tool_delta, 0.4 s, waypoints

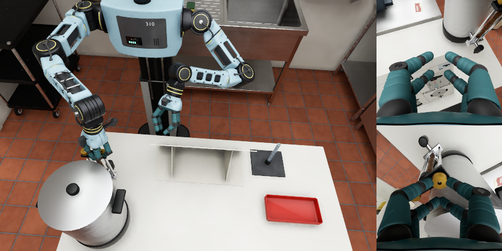R -301 782 412, -14 98 -16, 76 0 -65, 17, tips 18 -16 130, 19 17 130, -19 5 126, -19 -4 126. L -74 784 524, -28 70 -65, -92 0 39, 17, tips 19 17 131, 19 -17 131, -19 -17 131, -19 17 131. Base. Camera 1984, 2 82 57, 100 -3 0

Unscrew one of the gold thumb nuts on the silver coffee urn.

R509515498473500374485t501529483i500457468m500471477r500529476 L500500500500500500501t500500500i500500500m500500500r500500500 B500500500
